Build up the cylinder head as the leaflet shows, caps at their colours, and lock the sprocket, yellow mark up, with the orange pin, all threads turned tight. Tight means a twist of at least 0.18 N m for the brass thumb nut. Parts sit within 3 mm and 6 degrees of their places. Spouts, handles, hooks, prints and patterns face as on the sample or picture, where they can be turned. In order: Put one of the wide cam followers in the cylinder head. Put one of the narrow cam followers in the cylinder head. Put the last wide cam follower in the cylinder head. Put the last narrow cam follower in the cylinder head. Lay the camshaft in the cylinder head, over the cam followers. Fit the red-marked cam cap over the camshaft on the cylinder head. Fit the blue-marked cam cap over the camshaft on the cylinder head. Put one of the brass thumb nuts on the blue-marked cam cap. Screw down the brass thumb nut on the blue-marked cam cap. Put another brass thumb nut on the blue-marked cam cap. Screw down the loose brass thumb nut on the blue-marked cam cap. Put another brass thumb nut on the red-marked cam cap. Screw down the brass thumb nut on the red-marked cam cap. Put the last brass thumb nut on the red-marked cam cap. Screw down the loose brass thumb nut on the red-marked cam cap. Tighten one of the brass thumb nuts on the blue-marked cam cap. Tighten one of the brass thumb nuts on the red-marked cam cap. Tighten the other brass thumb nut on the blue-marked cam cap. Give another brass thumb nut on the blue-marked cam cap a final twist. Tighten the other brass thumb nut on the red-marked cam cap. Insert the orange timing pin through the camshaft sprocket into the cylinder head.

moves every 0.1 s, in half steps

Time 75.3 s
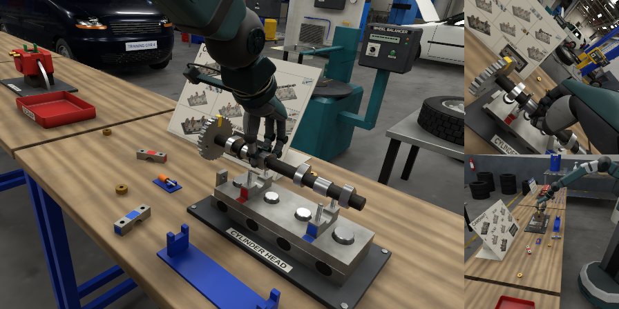C527 R515568385499600495566505575016t516534624i520562625m505569626e444470306

R539520543501500499500
R521522522
R507508507
hold
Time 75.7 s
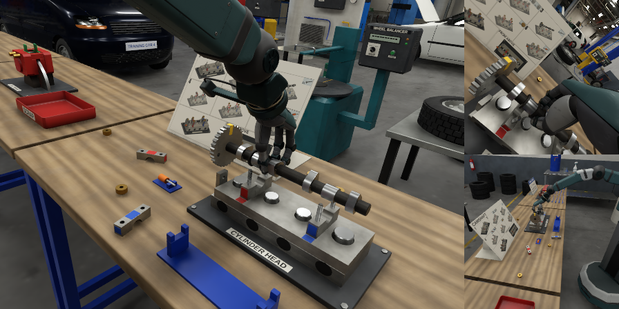C527 R519574390499600495566505575016t516534624i520563625m505569626e447484309

R500486500
hold
hold
R499490501
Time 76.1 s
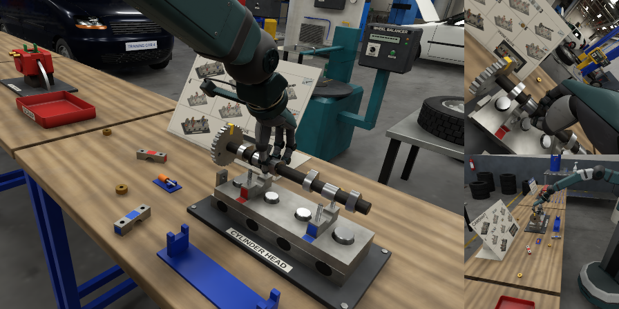C527 R519574390499600495566504575016t516534624i520562625m505569626e447484309

R499494501501502501500
R499506501
R500516500
R499522499
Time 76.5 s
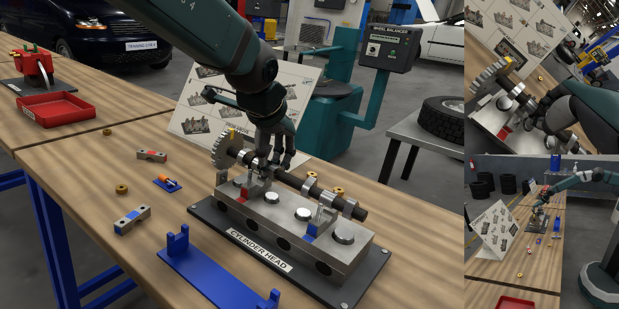C527 R519578390498600496567504574016t516534624i520563625m505569626e447487310

R497522497
R499516499
R499510499
R499506499
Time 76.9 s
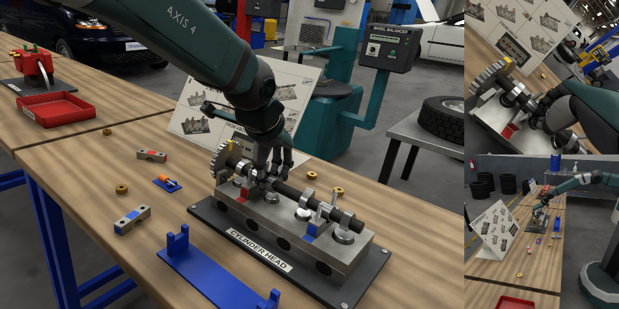C527 R519583390498600496567504574016t516534623i520563625m505569626e448491310

R499504499
R499500499
hold
hold
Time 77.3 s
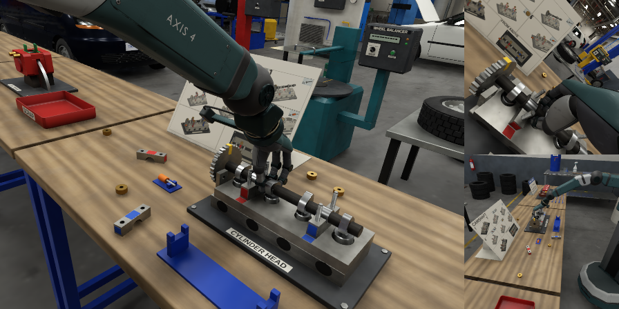C527 R519585390499600496567504574016t517534624i520562625m505568626e448493311

R500500500t501514495i500492497m500494498
Rt500501500i500500501m500499500
R499498499t500498500i500503500m500503500
Rt500496500i500505500m500505500
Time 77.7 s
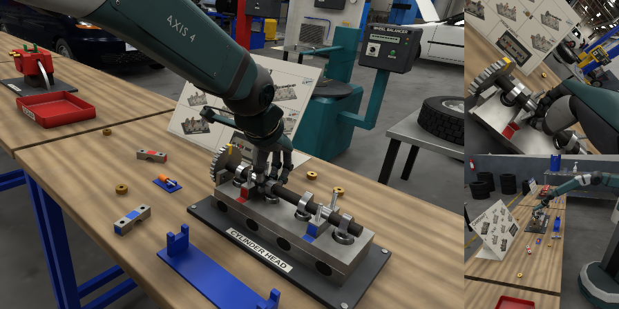C527 R519585390499600496567504574019t517532624i520563625m505569626e448493311

Rt499488500i500511500m500511500
Rt499485500i500514500m500509500
Rt498486500m499503500
Rt499494500i501504500
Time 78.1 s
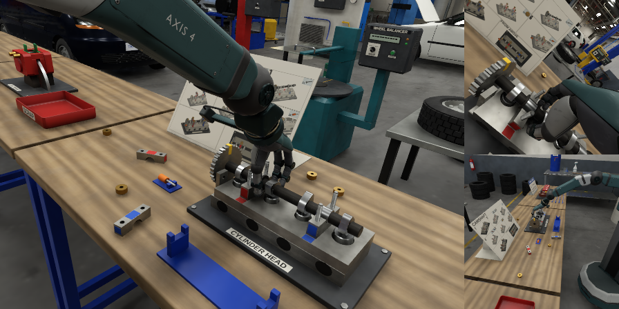C527 R519585390499600496567504574046t515517624i521578625m504578626e448493311

Ri501499500
Rt500501500
R500486500m500499499
R500460500
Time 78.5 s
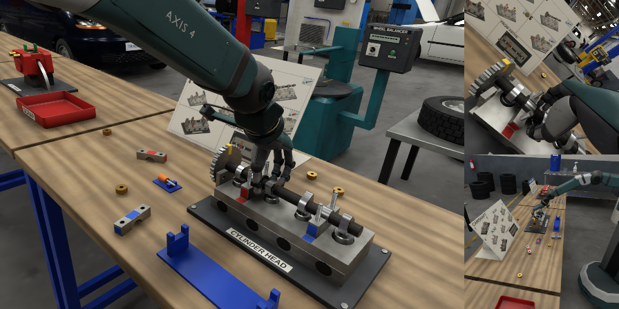C527 R519584390499600496567504574044t515517624i521576625m504576626e448492310

R499436499
R497424494
R492432472503506503500
R480454433507516504500
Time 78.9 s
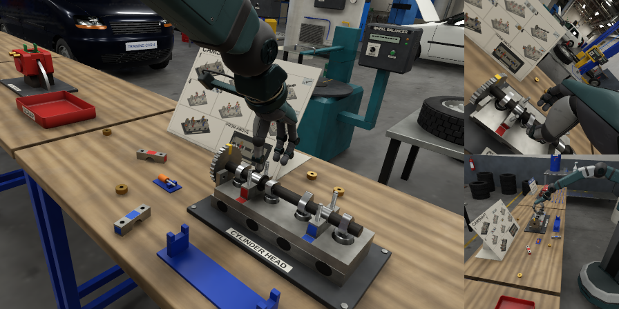C527 R518570388498600497568504573043t515517624i521576625m504576625e446480308

R469476405508522506500
R466490393510524507500
R466502393510526507500
R466510393510526507500
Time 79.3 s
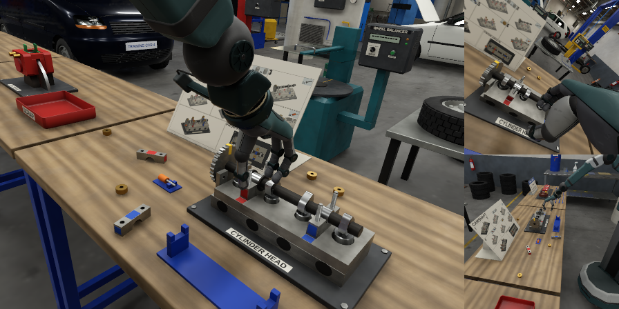C527 R510567364494600506581501558043t515517624i521576625m504576625e443459298

R466512393508526506500
R468514392508524506500
R468514395507524504500
R466514396508524503500
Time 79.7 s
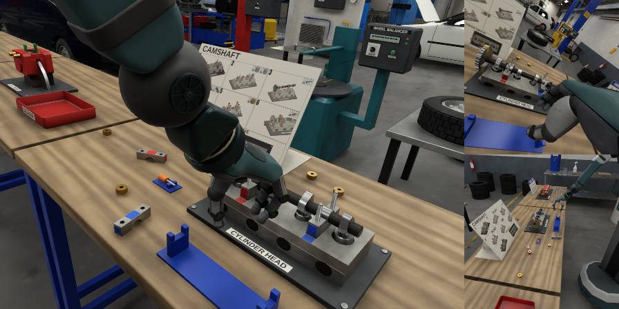C527 R503570342493599515591500542043t515517624i521576625m504576625e440449289

R472510408506520503500
R478506429503514503500
R488504456501510501500
R495504480
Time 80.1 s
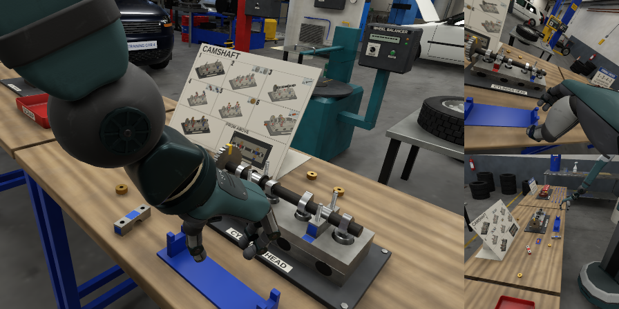C527 R499571330494598519594500533043t515517624i521576625m504576625e439444283

hold
hold
hold
B505500505
B514500513
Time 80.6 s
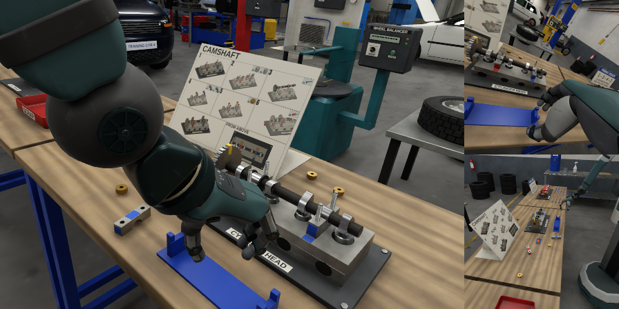C527 R498571331493598519594500534043t515517624i521576625m504576625e439444283

B525501523
B534501532
B543502539
B551502546
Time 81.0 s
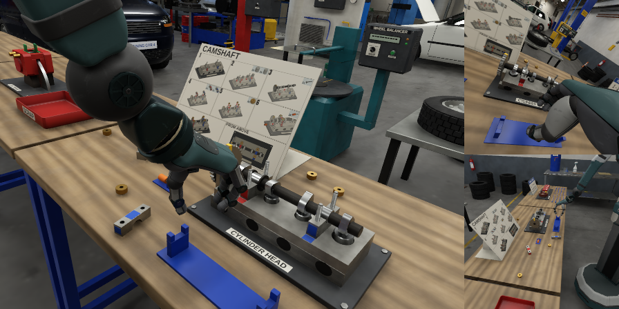C527 R488571358492598518590500543043t515517624i521576625m504576625e435444301

B557503552
R498500504 B562503557
B566504560
B569504562
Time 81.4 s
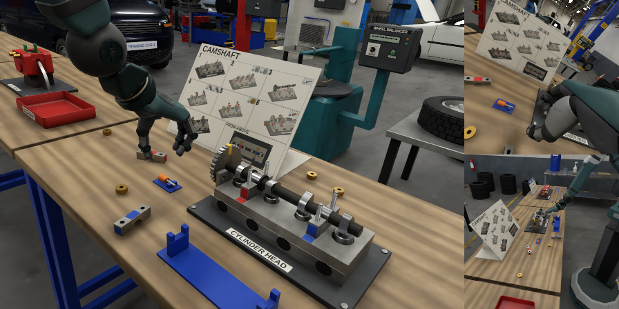C527 R468571395489598516583500556043t515517624i521576625m504576625e423444334

B570504564
R498500501 B569504562
B566504560
R499498496500500500500 B563504557
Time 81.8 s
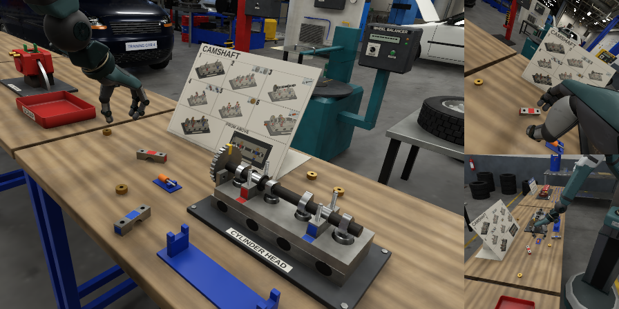C527 R431571440486598513569500572043t515517624i521576625m504576625e403444368

B558503552
R500500500 B550503544
B543502538
B534502530
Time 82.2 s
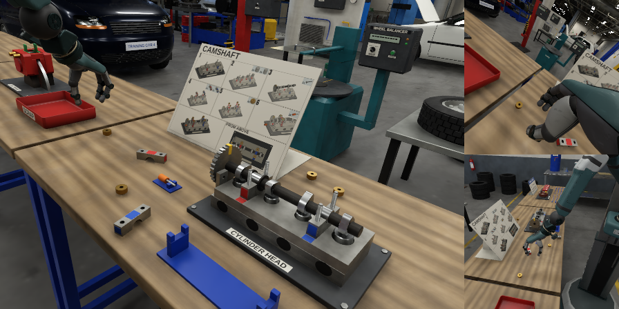C527 R406571463484598511560500580043t515517624i521576625m504576625e384444391

B525501522
B515501513
R504498497 B507501502
B509501490
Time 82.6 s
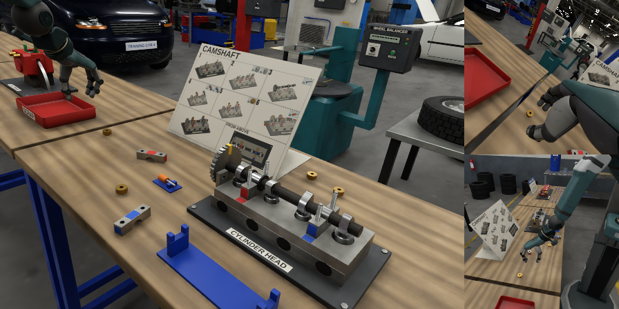C527 R397571471484598511557500582043t515517624i521576625m504576625e377444398

B520500474
B534499456
R497504507 B544498440
R502502502 B551497432
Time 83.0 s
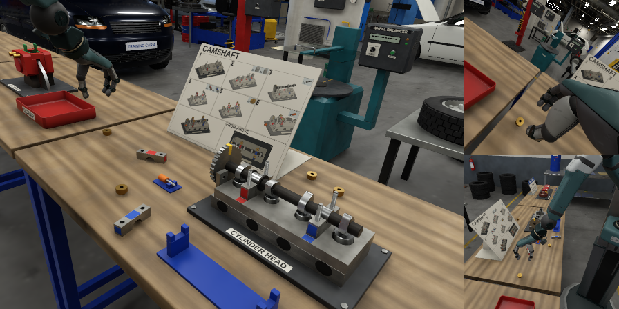C527 R408571479486598513567500574043t515517624i521576625m504576625e378444407

B554497427
B553497428
R501502502500500500500 B548497433
B541497443
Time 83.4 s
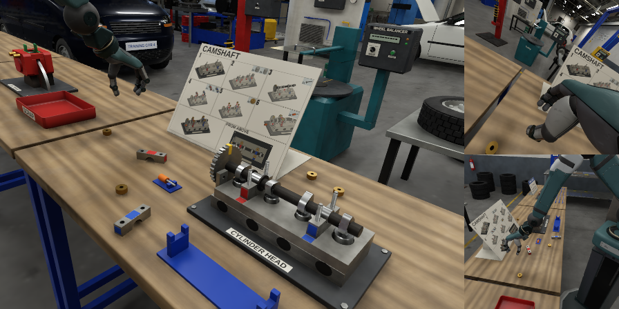C527 R427572486489598515580500560043t515517624i521576625m504576625e383444422

R501498497 B530498458
B518499476
R498498497
R499498498
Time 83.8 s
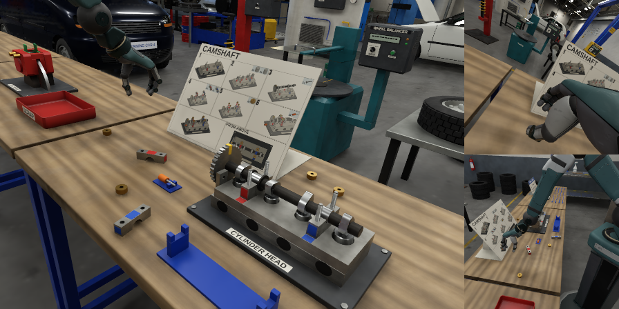C527 R433571488490598516584500554043t515517624i521576625m504576625e386444428

hold
R498500501
hold
hold
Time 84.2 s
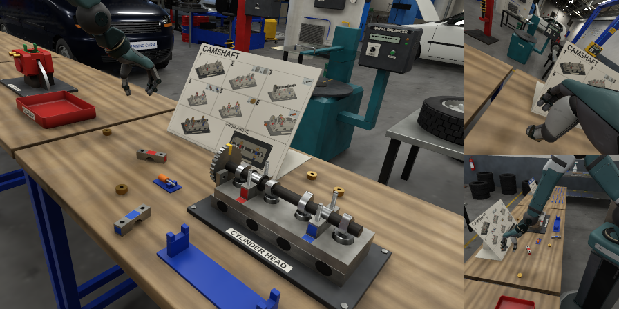C527 R432571488489598516584500555043t515517624i521576625m504576625e386444428

hold
hold
E499499
E484493
E456480
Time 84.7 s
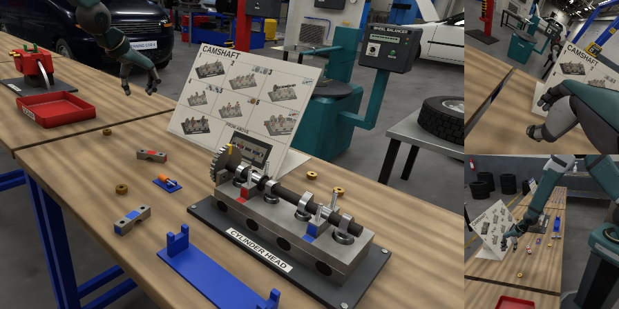C527 R432571488489598516584500555043t515517624i521576625m504576625e386444428

E422465
E394452
E381446
E386449
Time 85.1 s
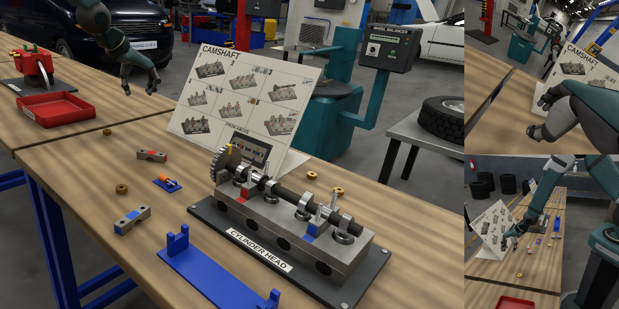C527 R432571488489598516584500555043t515517624i521576625m504576625e386444428

E410459
E445475
hold
hold
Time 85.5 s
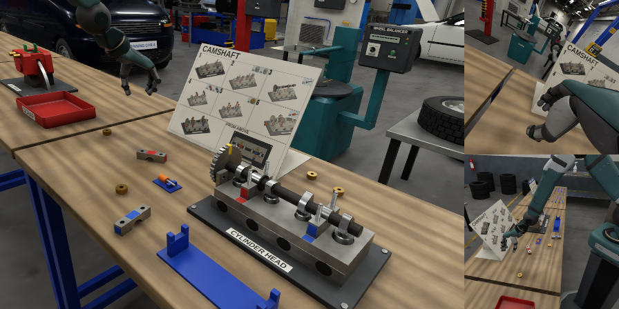C527 R432571488489598516584500555043t515517624i521576625m504576625e386444428

hold
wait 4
Rt500497501i499505501m500495498
Rt499487502i497515502m501482487
Rt500477500i496523500m501470468
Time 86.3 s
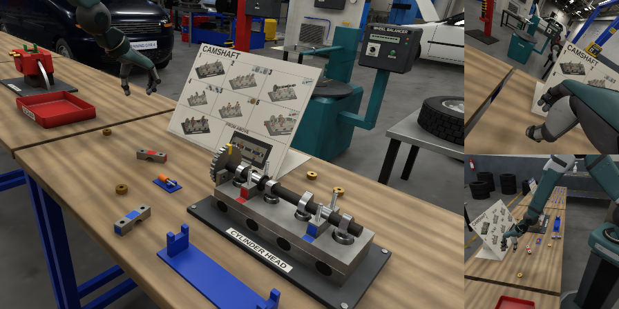C527 R432571488489598516584500555047t515514625i521581626m504570622e386444428

Rt500477499i495521498m502473459
Rt500482497i496516497m501486467
Rt500490498m501496482
Rm501498493
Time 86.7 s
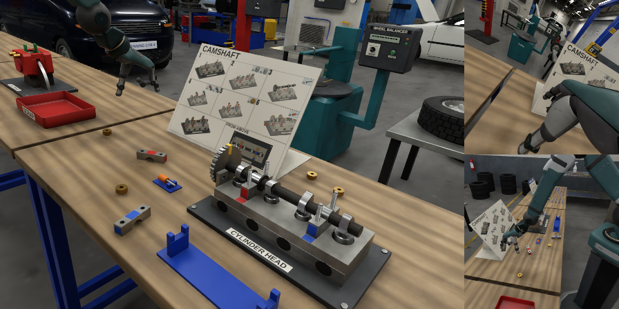C527 R432571488489598516584500555068t515491624i516604624m506544581e386444428

Rm500500495
hold
R502502494502502501500t500504501i500496501m500501497
R510508476505514504500
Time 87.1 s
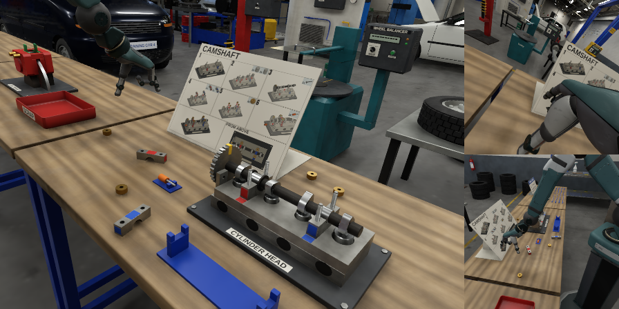C527 R432571488489598516584500555072t515488623i515606624m506544575e386444428

R517514455511524506500t500506501i500494501
R522518442514530507500t500506502i500494502m500500499
R523520438514532507500t500509502i500490502m500500497
R522522436515532505500t500501500i500499500m499500500
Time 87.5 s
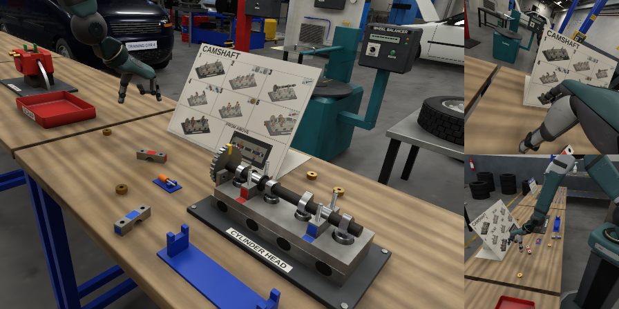C527 R436574479489596526592500539061t515495625i515599626m506544574e390445425

R520524435515532505500i500502499m500500501
R520524435516532503500
R520524435518532502500
R516526434518532502500
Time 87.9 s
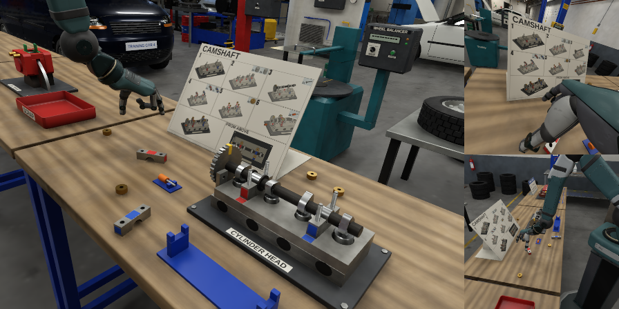C527 R440580464495591542599500513061t515495625i515599625m506544574e397448422

R516526436518530502500
R514530435519530500500
R514532435520530498500
R511536436520530496500
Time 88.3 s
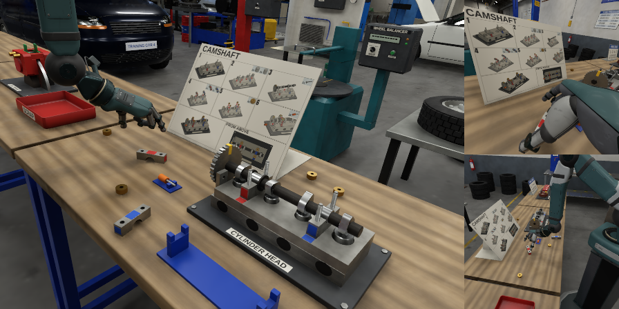C527 R444585451505584554600500490061t515495624i515599625m506544574e406455419

R509540442520528496500
R509542456516520497500
R507540473511514498500
R505524487
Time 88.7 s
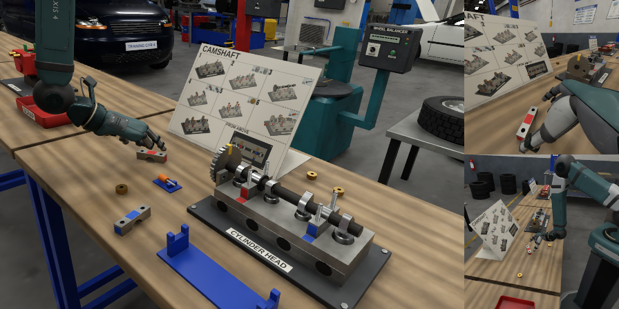C527 R446593443515577562597500476061t515495624i515599625m506544574e415468418

R501508496
hold
hold
R506510508500498500500
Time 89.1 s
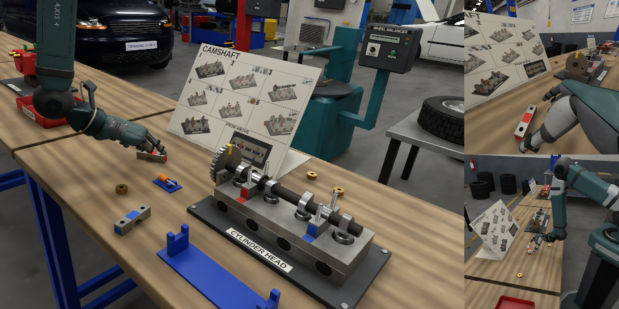C527 R446595442517576563597500474061t515495624i515599625m506544574e415469417

R511520518500496500500
R509524522500496500500
R507524522500496500500
R504522518500496500500
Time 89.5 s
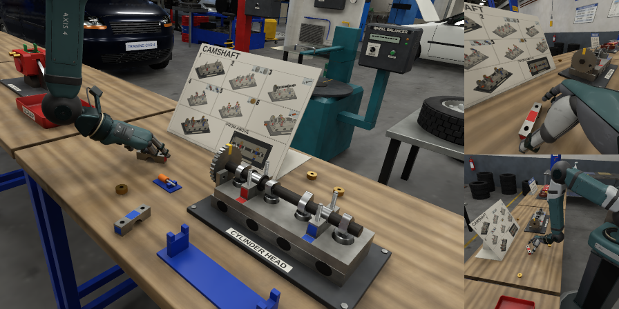C527 R448599446515576563597500476061t515495624i515599625m506544574e416474420

R503518516
R501510509500498500500
hold
R500500500
Rt500505500i500495500
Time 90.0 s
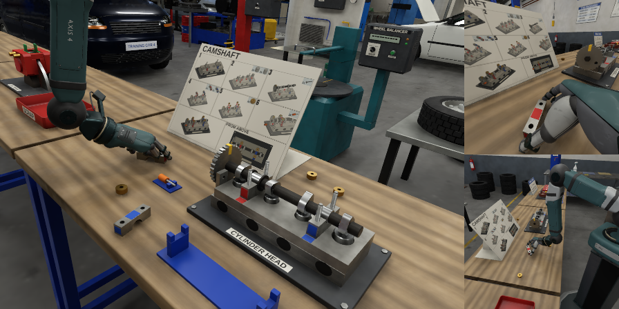C527 R448602448514576563598500478061t515495624i515599625m506544574e417476422

hold
Ri500495500
Rt500504500i500495500
Rt500504500i500495500
Rt500504500i500495500
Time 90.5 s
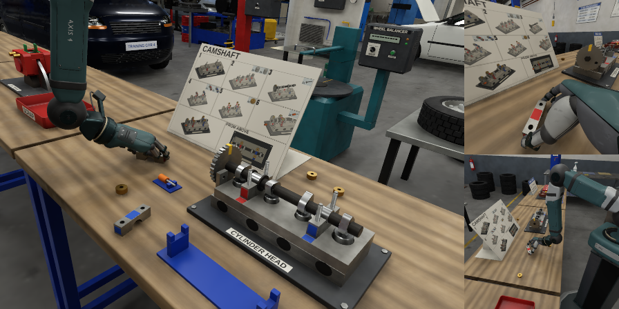C527 R448602448514576563598500478051t515501624i515591625m506544574e417476422

Rt500502500i500498500
Rt500505501i500495501m500500497
hold
Rt500507500i500493500m500500497
Rt500506500i500494500m500500497
R500502500m500500497
R500502500498498499500m500500497
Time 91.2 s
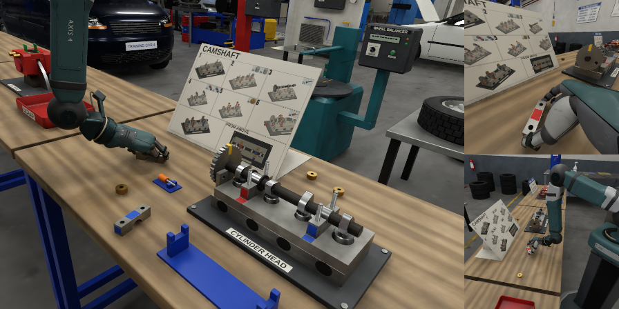C527 R448602448514576563598500478050t515502624i515590625m506544570e417476422

R501502503487492502500
R503500503477484505500m500500497
R502498505471480505500
R502498505472476503500
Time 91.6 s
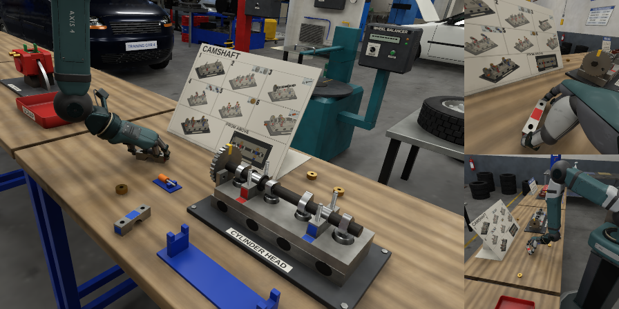C527 R448602449507585553599500488051t516502624i515591625m506544567e415472421

R502498505472476503500
R502500505472474501500
R502500505475474500500
R501500504475474498500
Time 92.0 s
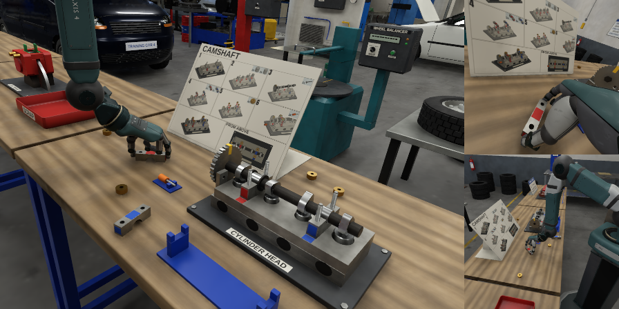C527 R448602449499593537600500504050t516502624i515591625m506544566e413467421

R501500504475472498500
R500500506478472497500t498506500
R500500506479472495500
R500500506479470495500
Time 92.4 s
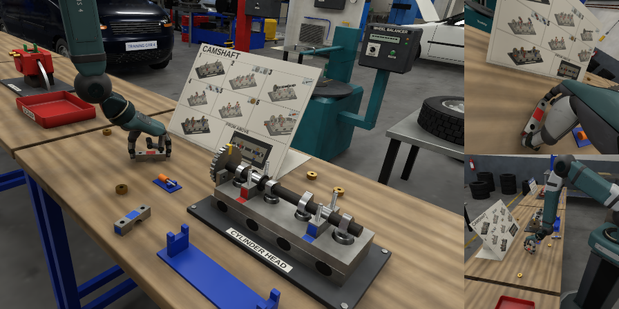C527 R448602449495598520597500524050t516502624i515591625m506544566e411465421

R499502504479470493500
R499502504482470492500
R498502506482470492500
R498502506482470490500
